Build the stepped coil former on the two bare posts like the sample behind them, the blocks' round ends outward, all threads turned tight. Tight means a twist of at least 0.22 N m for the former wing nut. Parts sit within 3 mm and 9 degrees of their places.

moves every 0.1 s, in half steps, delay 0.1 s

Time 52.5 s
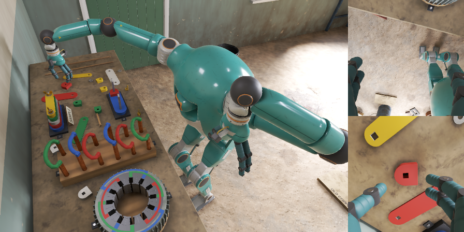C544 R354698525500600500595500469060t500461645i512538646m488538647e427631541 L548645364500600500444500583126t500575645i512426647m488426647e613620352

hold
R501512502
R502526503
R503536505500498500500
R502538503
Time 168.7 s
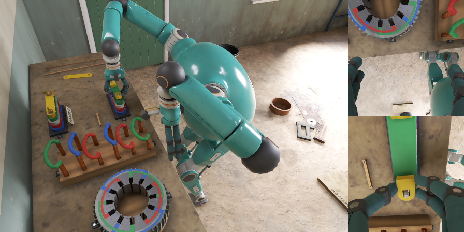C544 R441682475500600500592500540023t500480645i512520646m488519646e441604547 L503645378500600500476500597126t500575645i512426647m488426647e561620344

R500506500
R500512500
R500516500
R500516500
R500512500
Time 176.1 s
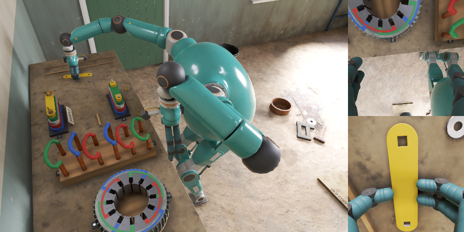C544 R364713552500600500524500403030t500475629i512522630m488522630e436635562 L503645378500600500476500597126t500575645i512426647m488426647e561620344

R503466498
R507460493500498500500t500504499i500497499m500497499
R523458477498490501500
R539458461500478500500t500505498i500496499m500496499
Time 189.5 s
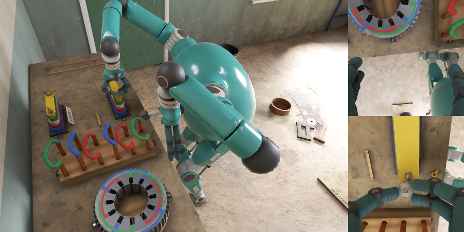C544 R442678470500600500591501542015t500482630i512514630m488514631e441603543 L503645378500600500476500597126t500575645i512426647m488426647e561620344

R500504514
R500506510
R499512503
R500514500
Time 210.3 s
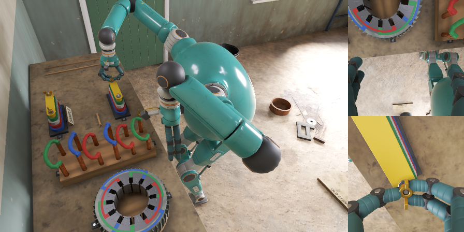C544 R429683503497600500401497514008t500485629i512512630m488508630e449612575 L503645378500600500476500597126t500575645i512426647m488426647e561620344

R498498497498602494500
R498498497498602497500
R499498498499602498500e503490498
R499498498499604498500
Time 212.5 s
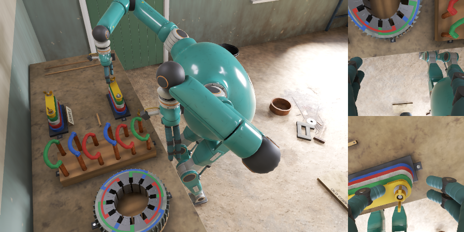C544 R424681505500600500482500598064t500459641i512539642m488539641e451610575 L503645378500600500476500597126t500575645i512426647m488426647e561620344

R486500529500488500500
R491498530500488500500
R499496530500486500500
R510494532500484500500
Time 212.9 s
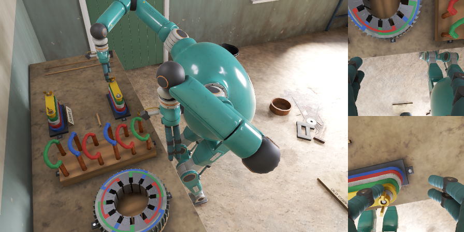C544 R421681511500600500473500596068t500456642i512541643m488541643e453611579 L503645378500600500476500597126t500575645i512426647m488426647e561620344

R521494531500482500500
R535494520502478499500t500503499
R544492501502474499500
R531490481500476500500
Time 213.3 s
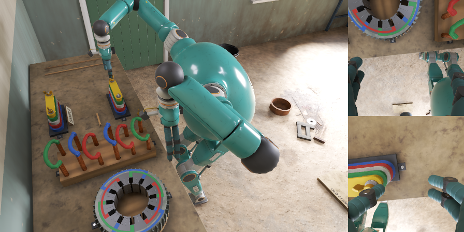C544 R425679516500600500461500592064t500460641i512541643m488541643e457612584 L503645378500600500476500597126t500575645i512426647m488426647e561620344

R515494465500478500500t500497500
R498498458500478500500
R484500458500478500500t500495501e473488460
R468500466500480500500e477486462
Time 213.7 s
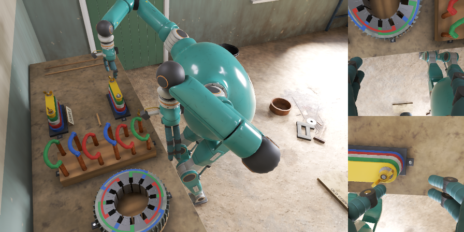C544 R427678509500600500446500584064t500461641i512541643m488541643e453610578 L503645378500600500476500597126t500575645i512426647m488426647e561620344

R457500479500480500500t500496501e480496470
R454500497500482500500t500498500
R459500514500482500500
R472500526498480501500t500502500
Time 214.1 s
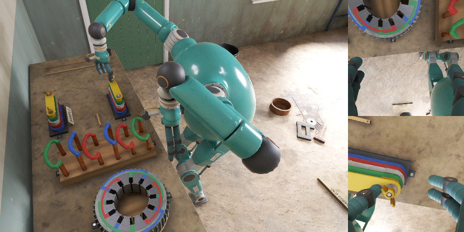C544 R419678506500600500434500575070t500454642i512541643m488541643e450610574 L503645377500600500476500597126t500575645i512426647m488426647e561620344

R486502533498480501500t500504500
R505502533500480500500t500505500
R521502527502480499500t500506500
R533502514502480499500t500505500
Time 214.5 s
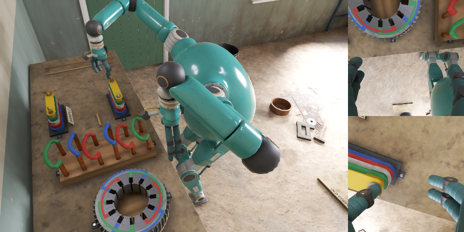C544 R417678512500600499424501565068t500456642i512541643m488541643e453612579 L503645377500600500476500597126t500575645i512426647m488426647e561620344

R539502497500478500500
R533500478500478500500
R523500463500478500500t500498500
R506500452500478500500t500496500e478486464
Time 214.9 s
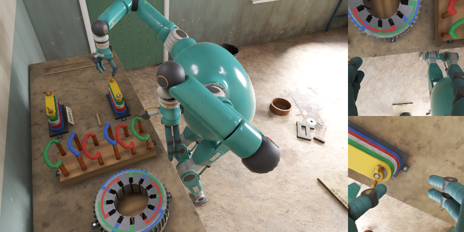C544 R423678510500600500415500552061t500463641i512541643m488541643e452612579 L503645378500600500476500597126t500575645i512426647m488426647e561620344

R490500453500480500500t500495500
R471500461500482500500t500495500
R460500474500480500500t500497500
R458500492500480500500t500499500
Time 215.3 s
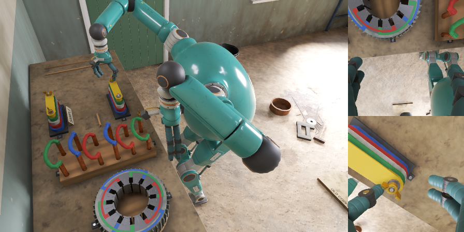C544 R421678502501600500408501538068t500456642i512541643m488541643e447611570 L503645378500600500476500597126t500575645i512426647m488426647e561620344

R462500509498480501500
R471500522498480501500t500503500
R487502531500482500500
R505502533501480502500t500505500
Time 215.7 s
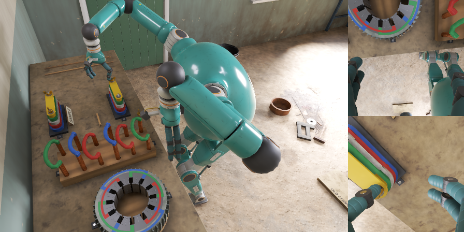C544 R414678504501600499403501524070t500454642i512541643m488541643e447612572 L503645377500600500476500597126t500575645i512426647m488426647e561620344

R522502529501478502500t500505500
R535502515500480500500
R541502496502480499500
R538502477502480499500t500498500e499488491
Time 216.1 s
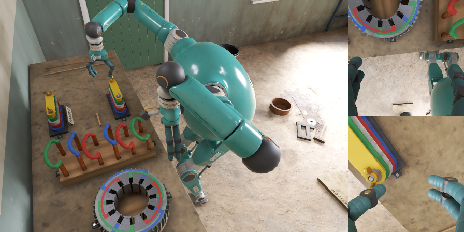C544 R418679508500600500400500509062t500462641i512541643m488541643e450613576 L503645378500600500476500597126t500575645i512426647m488426647e561620344

R529500464500478500500t500496500
R513500455500478500500t500495500
R496500452500480500500t500495500
R476500458500480500500t500496500
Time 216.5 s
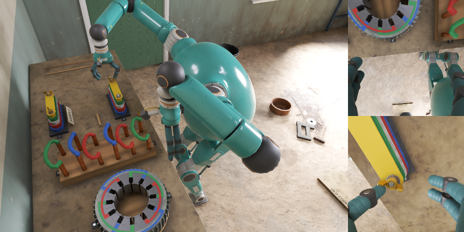C544 R423679501500600500400500493066t500458641i512541643m488541643e446611570 L503645378500600500476500597126t500575645i512426647m488426647e561620344

R465500470500480500500
R463500489498482501500t500501500
R466498506498482501500t500503500
R474500522500480500500t500505500
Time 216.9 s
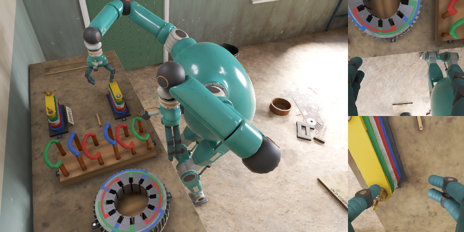C544 R416679496500600500402500479071t500453641i512541643m488541643e443613565 L503645377500600500476500597126t500575645i512426647m488426647e561620344

R488502532500478500500t500506500
R506502534500480500500t500505500
R523502530500480500500t500503500
R537502516500478500500e516492520
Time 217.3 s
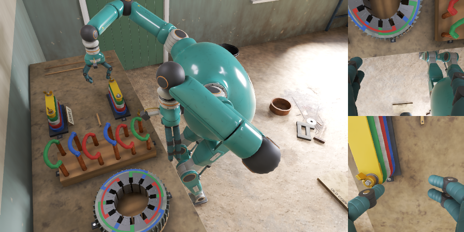C544 R415679501500600500407500464063t500461641i512541643m488541643e446614571 L503645377500600500476500597126t500575645i512426647m488426647e561620344

R543502500500478500500t500498501
R541500482500480500500t500496501
R534500468500480500500t500494501
R518500456500480500500t500494500
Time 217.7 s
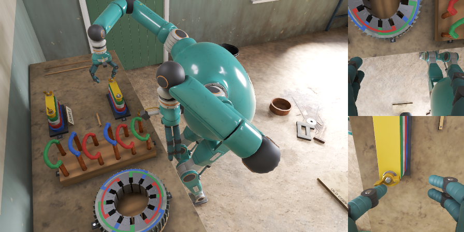C544 R423679500500600500413500450063t500461642i512541643m488541643e446612570 L503645378500600500476500597126t500575645i512426647m488426647e561620344

R505500453500482500500
R497500468500490500500
R499500491500496500500
R505500518t500502500
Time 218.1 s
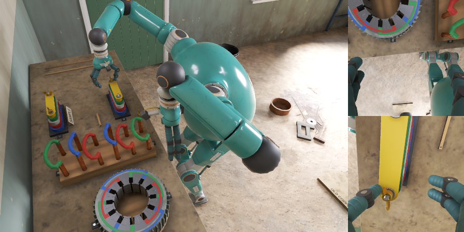C544 R425679493500600500419500441070t500454642i512541643m488541643e443612565 L503645377500600500476500597126t500575645i512426647m488426647e561620344

R515500536t500503500
R520500544t500503500
R519500543
R512500525
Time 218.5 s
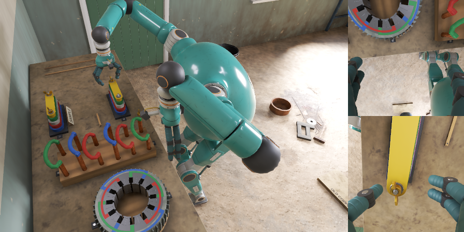C544 R428679500500600500419500441067t500457642i512541643m488541643e448613573 L503645378500600500476500597126t500575645i512426647m488426647e561620344

hold
R500500500
hold
R500502500t500502497i500496494m500496494
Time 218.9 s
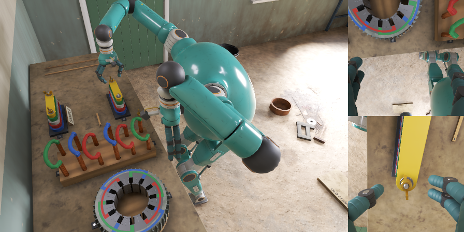C544 R429679502500600500419500441066t500458642i512541643m488541643e448613574 L503645377500600500476500597126t500575645i512426647m488426647e561620344

R500504500500498500500t500505493i500495493m500495493
R499506498500496500500i500495493m500496493
R499508498500494500500t500503495i500496493m500496493
R500508500500494500500t500502497i500496494m500495494
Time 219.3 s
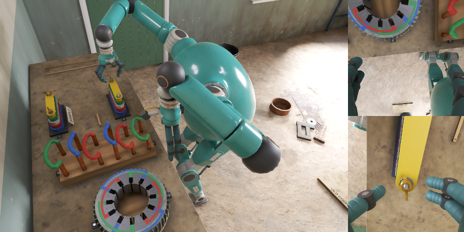C544 R429680502500600500421500439056t500463635i512535635m488535635e448614574 L503645378500600500476500597126t500575645i512426647m488426647e561620344

R501508502i500495496m500495496
R500506500t500501498i500495499m500495499
R500508500t500502497i500495500m500495500
R500508500t500504497i500495500m500495500
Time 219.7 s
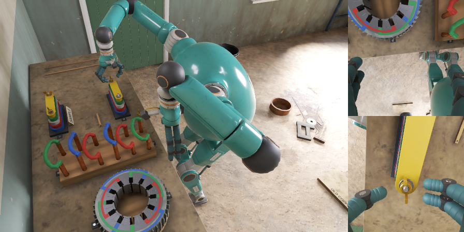C544 R429681502500600500422500438048t500465632i512529631m488529631e448614574 L503645378500600500476500597126t500575645i512426647m488426647e561620344

R500508500t500504498i500495500m500495500e501496497
R500506500t500504499i500495500m500495500
R500506500t500503500i500495500m500495500
R498506501t500506500i500495500m500495500
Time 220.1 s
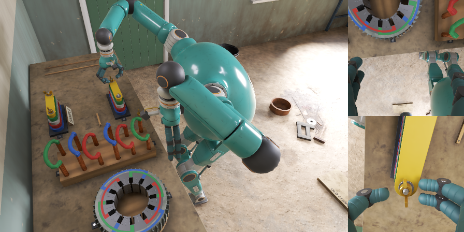C544 R429683502500600500422500438037t500469629i512524631m488523631e448614574 L503645378500600500476500597126t500575645i512426647m488426647e561620344

R498506501t500506500i500495500m500495500
R500502500t500505500i500495500m500495500
Rt500504500i500495500m500495500
Rt500504500i500495500m500495500
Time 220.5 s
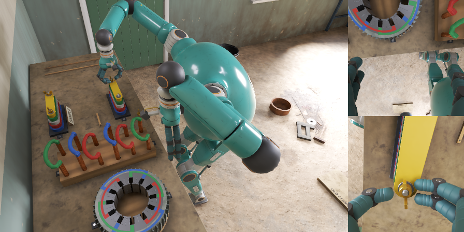C544 R429684502500600500422500438026t500475630i512518631m488518631e448614574 L503645378500600500476500597126t500575645i512426647m488426647e561620344

Rt500505500i500495500m500495500
Rt500505500i500495500m500495500
Rt500505500i500495500m500495500
Rt500505500i500495500m500495500
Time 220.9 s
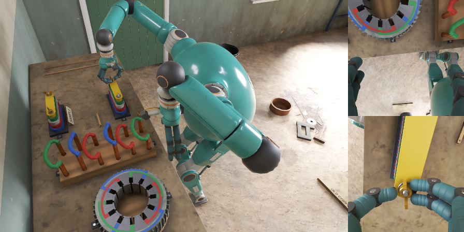C544 R429684502500600500422500438014t500481630i512512631m488512631e448614574 L503645378500600500476500597126t500575645i512426647m488426647e561620344

Rt500505500i500495500m500495500
R500500500500506500500t500503498i500497498m500497498
R500500500500540500500t500511492i500491494m500491494
R500502500500576500500t500517487i500486490m500486490
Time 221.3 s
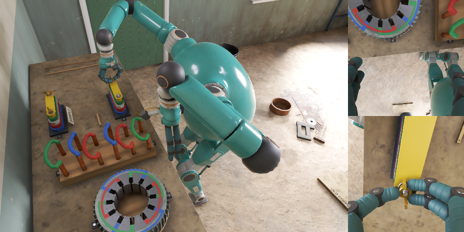C544 R429684502500600500419500442010t500483630i512510631m488510631e448614574 L503645378500600500476500597126t500575645i512426647m488426647e561620344

R500500500500592500500t500518487i500485489m500484489e503490498
R500500500500596500500t500517490i500486491m500484490
R500500500500596500500t500514492i500488493m500486492
R500500500500596500500e503490498
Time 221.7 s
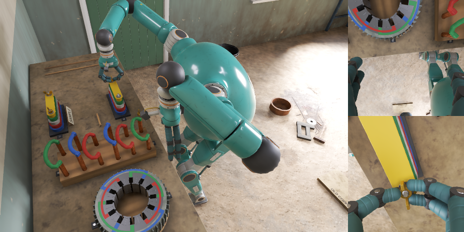C544 R429684502500600500400500505008t500485629i512509631m488510631e448613574 L503645378500600500476500597126t500575645i512426647m488426647e561620344

R500500500500596500500
R500500500499590498500
R500500500499556498500
R502500499500522500500i500488492m500485491
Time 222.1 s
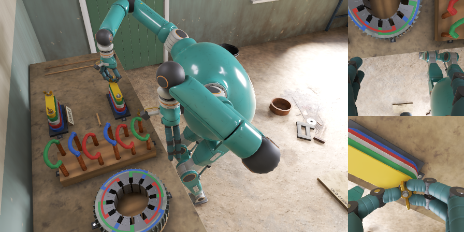C544 R428684502500600500424500565008t500485629i512509631m488510631e449612573 L503645378500600500476500597126t500575645i512426647m488426647e561620344

hold
Rt500515491i500487491
R502500499500508500500t500517489i500485490m500482489
R502500499500548500500t500519487i500483488m500481487e502494499
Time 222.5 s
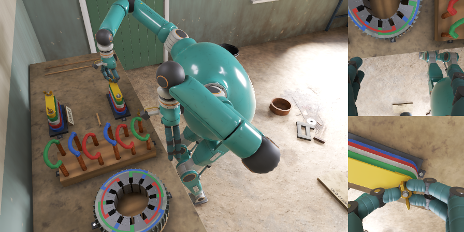C544 R428684502500600500427500569008t500485629i512509631m488510631e448611573 L503645378500600500476500597126t500575645i512426647m488426647e561620344

R502500499499592498500
R502500499499614498500e505486497
R502500499500618500500
R501500497500620500500
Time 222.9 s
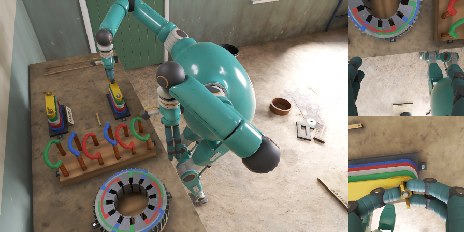C544 R428684502500600500485500599008t500485629i512509631m488510631e449609573 L503645378500600500476500597126t500575645i512426647m488426647e561620344

R501500497500620500500e503490498
R501500497500620500500
R501500497500618500500e504486495
R501500497500620500500
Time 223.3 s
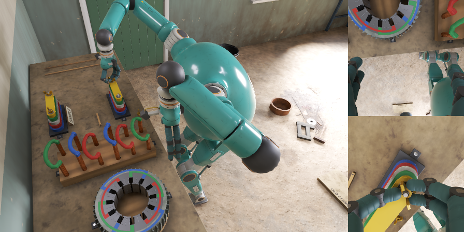C544 R429684503500600500567500574008t500485629i512509631m488510631e450607572 L503645378500600500476500597126t500575645i512426647m488426647e561620344

R501500497500612500500
R499500496500572500500
hold
hold
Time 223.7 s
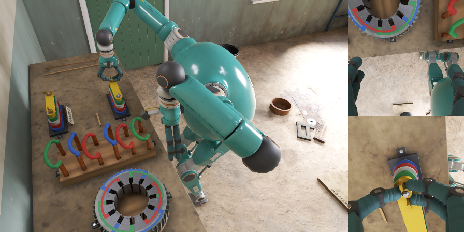C544 R429684503500600500598500520007t500485629i512508631m488511631e450606572 L503645378500600500476500597126t500575645i512426647m488426647e561620344

hold
R499500496501550502500e504488495
R499500496501590502500
R498498497500570500500
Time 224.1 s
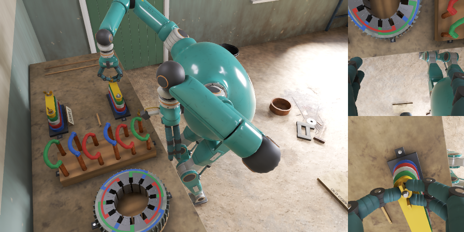C544 R429684503500600500600500496007t500485629i512507631m488511631e451605571 L503645378500600500476500597126t500575645i512426647m488426647e561620344

hold
Rt500519488i500487490m500480486
hold
R498500497499508503500
